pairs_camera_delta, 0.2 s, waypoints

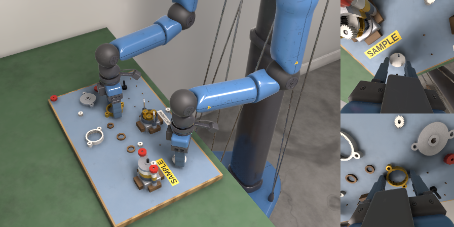R -197 -22 1408, 0 72 70, -38 -65 66, 70. L 36 131 1236, 0 72 70, 23 -68 70, 45. Base. Camera 1004, 0 -72 -70

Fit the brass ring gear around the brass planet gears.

R: position x=+0 y=+0 z=+0 rotation rx=-0.1 ry=-0.1 rz=+0.0 grip=-40 | L: position x=+0 y=+0 z=+0 rotation rx=-0.3 ry=-0.3 rz=-0.2 grip=-40 | base forward=+0 left=+0 turn_left=+0.0
